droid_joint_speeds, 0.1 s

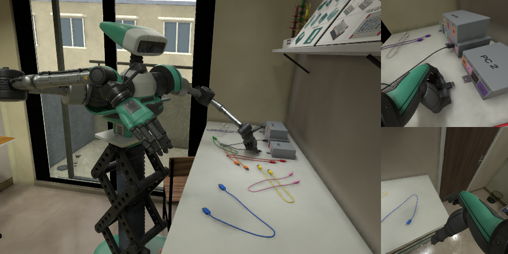R joints 68 106 -51 127 94 -54 57, 416 -336 321, 15 44 -88, 94 -34 -1, 96, tips 15 -12 123, 21 106 124, 4 106 125, -13 107 122, -28 104 102. L joints 42 70 -65 88 30 -83 157, 451 563 4, 42 22 -88, 47 -88 1, 3, tips 18 -33 106, 18 -59 108, 6 -43 70, -9 -40 63, -21 -39 57. Torso joints 341. Base. Camera 851 -860 568, -50 81 -29, 84 54 5

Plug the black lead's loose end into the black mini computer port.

[0.00, -0.01, 0.00, 0.00, -0.01, -0.01, 0.01, 0.00, 0.000, 0.000, 0.000, 0.000, 0.000, 0.000, 0.000, 0.000, 0.000, 0.000, 0.000, 0.000, 0.000, 0.000, 0.000, 0.11, -0.08, 0.04, -0.13, -0.04, -0.02, -0.17, 1.00, 0.000, 0.000, 0.000, 0.000, 0.000, 0.000, 0.000, 0.000, 0.000, 0.000, 0.000, 0.000, -0.002, -0.001, -0.011, 0.000, 0.000, 0.000, 0.00]
